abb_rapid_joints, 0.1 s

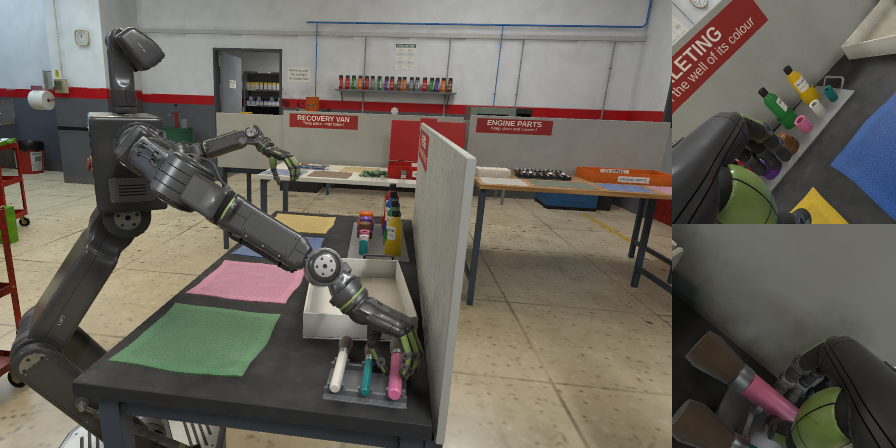R joints 51 87 -84 55 -100 15 -157, 374 -801 31, 6 -23 -97, 79 -59 19, 17, tips 16 32 124, 21 63 125, 4 64 125, -13 62 122, -28 61 109. L joints 61 49 -45 88 97 -61 -33, 568 192 203, 17 -26 -95, -51 80 -31, 48, tips 15 -15 125, 21 -79 125, 4 -78 125, -12 -79 121, -28 -81 109. Torso joints 442. Base. Camera -73 -1372 481, 47 85 -25, 88 -47 4
T_ROB_R: MoveAbsJ [50.9,86.8,-84.4,55.5,-100.4,15.4,-156.9], vmax, fine, tool0;
T_ROB_R: g_MoveTo 16.6;
T_ROB_R: Set_thumb [15.6,31.6,123.9];
T_ROB_R: Set_index [21.3,62.9,125.2];
T_ROB_R: Set_middle [4.3,63.6,125.2];
T_ROB_R: Set_ring [-12.8,61.8,122.1];
T_ROB_R: Set_little [-27.6,60.7,109.4];
T_ROB_L: MoveAbsJ [60.7,49.2,-45.5,87.9,97.1,-61.2,-32.5], vmax, fine, tool0;
T_ROB_L: g_MoveTo 48.2;
T_ROB_L: Set_thumb [15.3,-15.3,124.5];
T_ROB_L: Set_index [20.7,-78.6,125.4];
T_ROB_L: Set_middle [3.7,-78.4,125.3];
T_ROB_L: Set_ring [-12.2,-78.8,121.3];
T_ROB_L: Set_little [-27.6,-81.3,109.0];
Set_torso [441.7];
Set_base [0.0,0.0,0.0];

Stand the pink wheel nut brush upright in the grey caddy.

T_ROB_R: MoveAbsJ [50.9,86.8,-84.4,55.5,-100.4,15.4,-156.8], vmax, fine, tool0;
T_ROB_R: g_MoveTo 2.0;
T_ROB_R: Set_thumb [16.5,50.3,117.9];
T_ROB_R: Set_index [20.2,52.0,122.2];
T_ROB_R: Set_middle [3.9,57.7,123.3];
T_ROB_R: Set_ring [-11.8,57.8,120.1];
T_ROB_R: Set_little [-27.6,59.9,109.4];
T_ROB_L: g_MoveTo 47.9;
T_ROB_L: Set_thumb [15.3,-15.5,124.5];
T_ROB_L: Set_index [20.7,-79.3,125.5];
T_ROB_L: Set_middle [3.5,-78.6,125.4];
T_ROB_L: Set_ring [-12.1,-79.7,122.0];
T_ROB_L: Set_little [-27.5,-81.3,108.9];
Set_base [0.0,-0.1,0.0];
